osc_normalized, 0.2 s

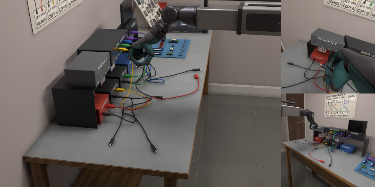R 752 145 204, -6 37 -93, 100 6 -4, 0, tips 18 38 105, 20 56 103, 7 32 69, -8 29 63, -17 31 56. Base. Camera 179 1363 777, 38 -80 -46, -91 -41 -4

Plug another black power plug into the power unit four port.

[0.044, 0.129, 0.044, 0.008, 0.002, -0.160, 1.00, 0.000, 0.000, 0.000, 0.000, 0.000, 0.000, 0.000, 0.000, 0.000, 0.000, 0.000, 0.000, 0.000, 0.000, 0.000, 0.000, 0.000, 0.000]
